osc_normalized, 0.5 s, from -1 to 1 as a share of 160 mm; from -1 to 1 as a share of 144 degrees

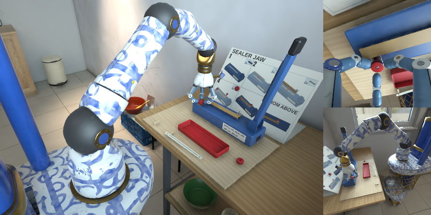R 608 149 844, -1 0 -100, -74 -67 0, 29, tips 0 -22 132, 20 11 133, -20 11 133. Base. Camera -44 -425 1355, 50 68 -54, 80 -60 -1

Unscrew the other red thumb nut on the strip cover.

[0.000, 0.000, 0.000, 0.000, 0.000, -0.010, 0.72, 0.000, 0.031, 0.006, -0.033, -0.016, -0.002, 0.032, -0.013, 0.000, 0.000, 0.000, 0.000]
